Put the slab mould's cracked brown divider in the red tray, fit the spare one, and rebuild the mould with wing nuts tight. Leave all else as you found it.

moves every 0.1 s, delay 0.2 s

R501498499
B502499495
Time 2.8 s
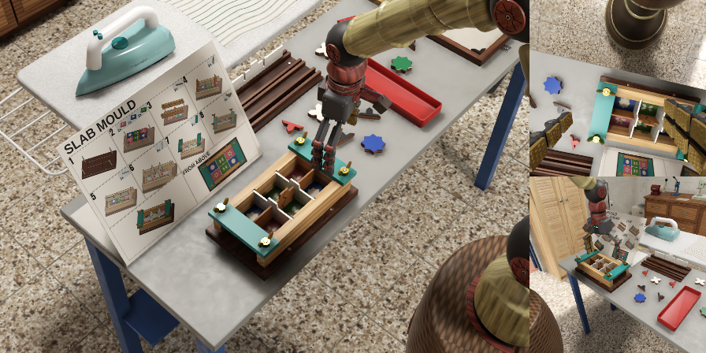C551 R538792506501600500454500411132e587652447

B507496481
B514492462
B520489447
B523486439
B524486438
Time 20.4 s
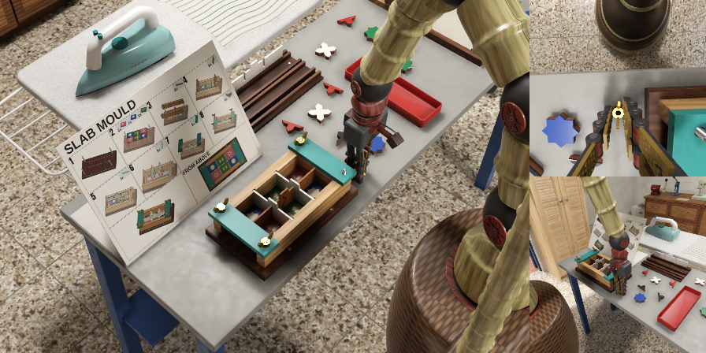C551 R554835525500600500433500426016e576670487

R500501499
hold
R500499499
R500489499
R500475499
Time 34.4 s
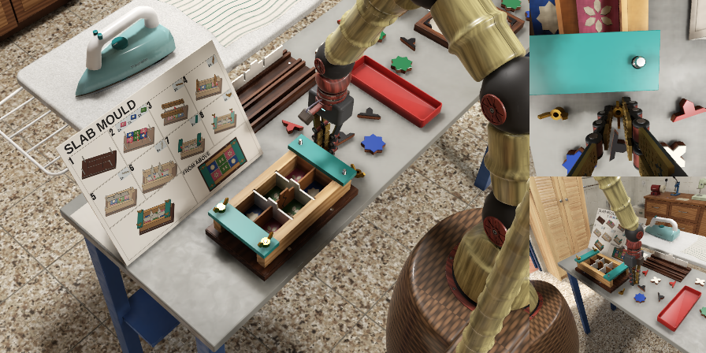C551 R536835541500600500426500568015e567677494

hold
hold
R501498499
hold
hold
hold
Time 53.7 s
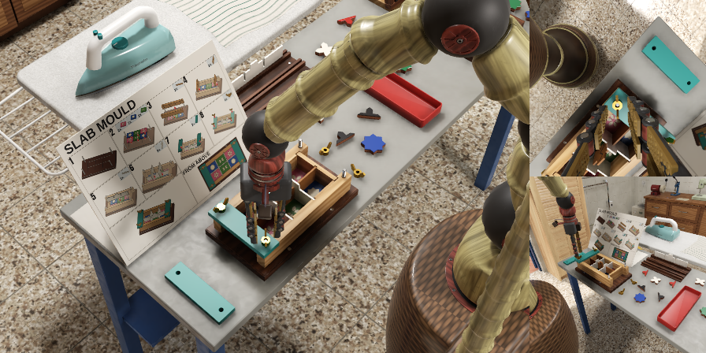C551 R502807464500600500400500497032e564657446

R502508500
hold
R501498500
hold
hold
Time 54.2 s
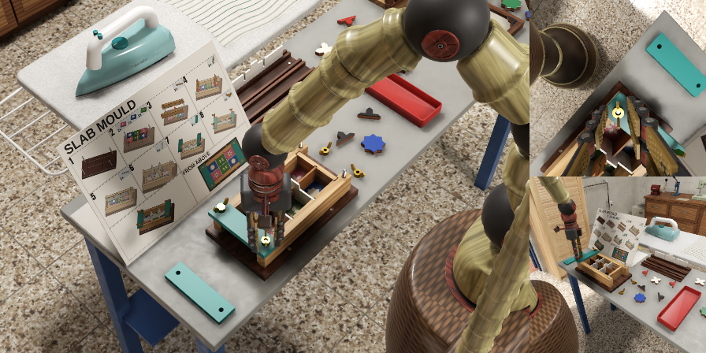C551 R502813464500600500400500497028e561659447

hold
hold
hold
hold
R502497500
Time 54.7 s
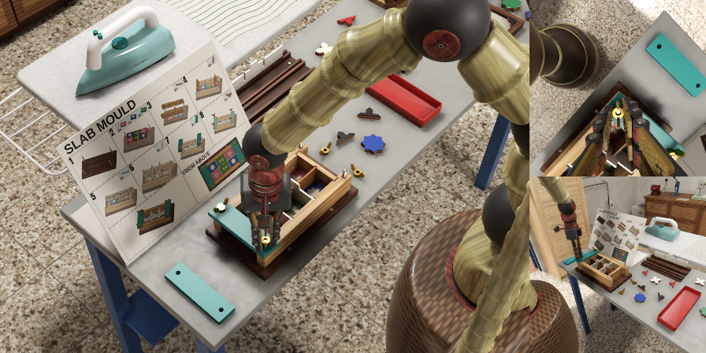C551 R501813464500600500400500497015e561659447

R502492500
R501486500500498501500
R499482498500488501500
R494483494500476500500
R483489486500466499500
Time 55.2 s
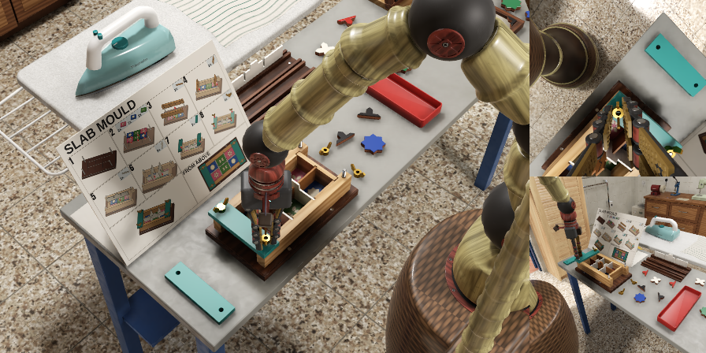C551 R501810464500600500400500496015e563658446

R473498479500460500500
R471508477500459500500
R476517481500464501500
R486532488499479501500
R495544495499492501500
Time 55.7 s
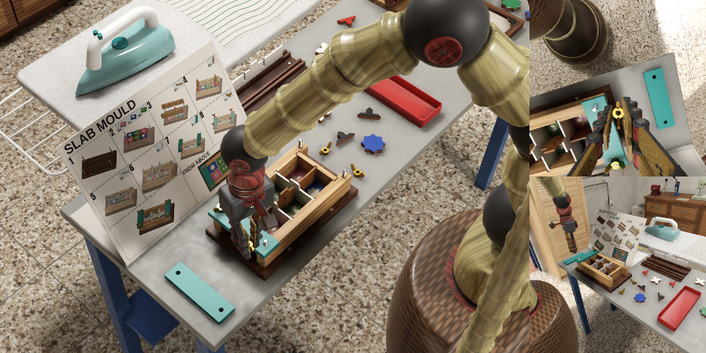C551 R490809455501600501424501435015e556661442

R501550499
R501545500
R503534500
R502520500
R503508500
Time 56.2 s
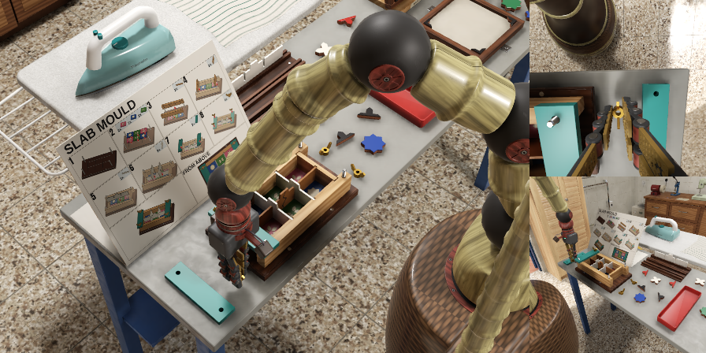C551 R487831453501600500433500426015e541674444

hold
hold
R501500500500501500517
Re494500500
hold
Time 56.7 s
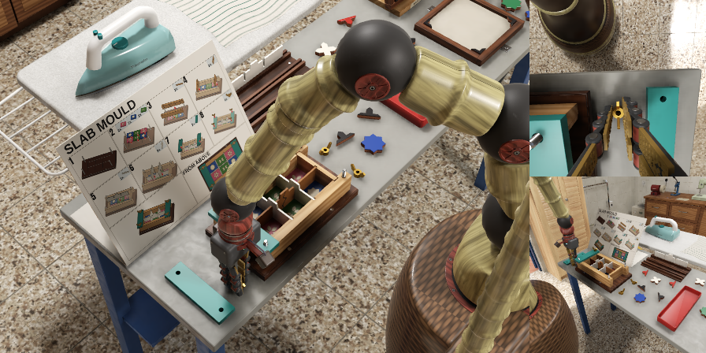C551 R487835453500600500433500426015e540675444

hold
hold
hold
R502500501
hold
